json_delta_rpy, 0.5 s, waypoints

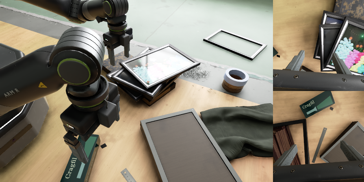R 594 76 292, 0 0 -100, 0 100 0, 110. L 412 436 222, -1 -1 -100, 23 97 -1, 70. Camera 771 -75 647, -34 62 -70, 88 48 0

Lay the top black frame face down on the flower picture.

{"right": {"position": {"x": 0.0, "y": -0.1, "z": -0.1}, "rotation": {"roll": 0.1, "pitch": 0.0, "yaw": 0.0}}, "left": {"position": {"x": 74.8, "y": 41.4, "z": -81.8}, "rotation": {"roll": 0.4, "pitch": -0.5, "yaw": -13.5}, "grip": 0.42}}
